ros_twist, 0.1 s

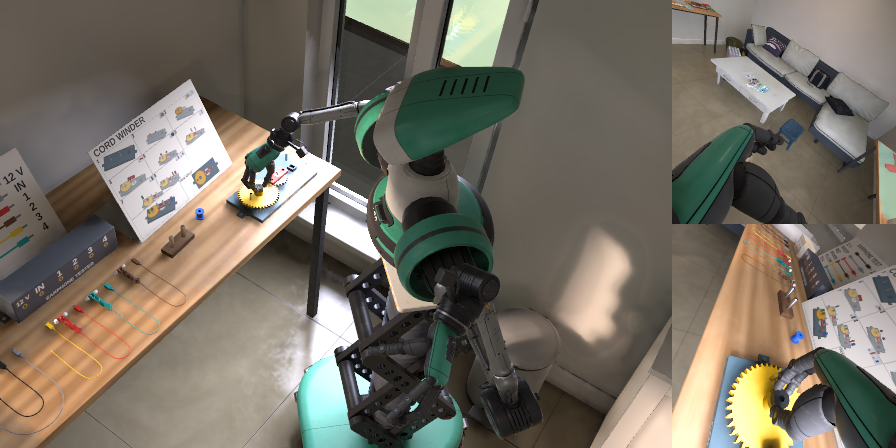R 306 -513 63, 1 -2 -100, 94 34 1, 18, tips 16 33 124, 24 64 125, 6 67 125, -10 40 59, -21 40 54. L 222 503 569, 85 -1 -53, 8 -98 15, 96, tips 15 12 123, 21 -106 124, 4 -106 125, -13 -107 122, -28 -104 102. Base. Camera 497 1119 1613, -18 -67 -72, -98 18 8

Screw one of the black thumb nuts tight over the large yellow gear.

right_twist: {linear: {x: -0.003, y: 0.002, z: -0.002}, angular: {x: 0.02, y: -0.05, z: -1.58}}
right_gripper: {position: 0.003}
right_thumb: {thumb_x: 0.003, thumb_y: 0.014, thumb_z: -0.005}
right_index: {index_x: -0.011, index_y: -0.021, index_z: -0.008}
right_middle: {middle_x: 0.001, middle_y: -0.021, middle_z: -0.005}
right_ring: {ring_x: 0.001, ring_y: 0.010, ring_z: -0.012}
right_little: {little_x: 0.000, little_y: 0.000, little_z: 0.000}
left_twist: {linear: {x: 0.000, y: 0.000, z: 0.000}, angular: {x: 0.00, y: 0.00, z: 0.00}}
left_gripper: {position: 0.096}
left_thumb: {thumb_x: 0.000, thumb_y: 0.000, thumb_z: 0.000}
left_index: {index_x: 0.000, index_y: 0.000, index_z: 0.000}
left_middle: {middle_x: 0.000, middle_y: 0.000, middle_z: 0.000}
left_ring: {ring_x: 0.000, ring_y: 0.000, ring_z: 0.000}
left_little: {little_x: 0.000, little_y: 0.000, little_z: 0.000}
cmd_vel: {linear: {x: 0.000, y: 0.000}, angular: {z: 0.00}}
